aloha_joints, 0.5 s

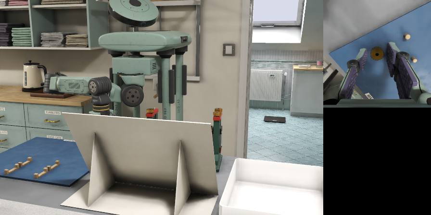R joints 58 100 -78 126 -75 94 4, 601 42 890, 0 0 -100, 91 -42 0, 40. Torso joints 616. Base. Camera 1814 731 1358, -92 -33 -22, -34 94 -1
[1.016, 1.740, -1.360, 2.198, -1.309, 1.635, 0.068, 0.33, 0.616, 0.000, 0.000, 0.000]

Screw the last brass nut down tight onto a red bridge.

[1.011, 1.743, -1.363, 2.194, -1.306, 1.639, 0.069, 0.19, 0.616, 0.000, 0.000, 0.000]
